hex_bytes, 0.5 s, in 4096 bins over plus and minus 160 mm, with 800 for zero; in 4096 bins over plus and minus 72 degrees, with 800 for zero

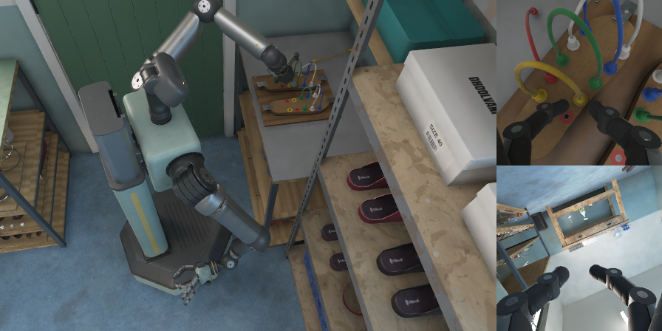R -230 1678 489, -94 7 -34, 30 -30 -91, 22, tips 0 -21 145, 23 103 129, 0 19 147, -23 103 129. L 228 1232 1232, 33 84 43, 68 11 -72, 21, tips 0 19 145, 23 -103 129, 0 -19 147, -23 -102 130. Base. Camera 2089, 4 84 54, 100 -4 0

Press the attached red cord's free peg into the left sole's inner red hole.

800800800800800800D318008008008008008008008008008008008009A85F750267466C997D758007F37FD80080080080081F7FC800800800800800800
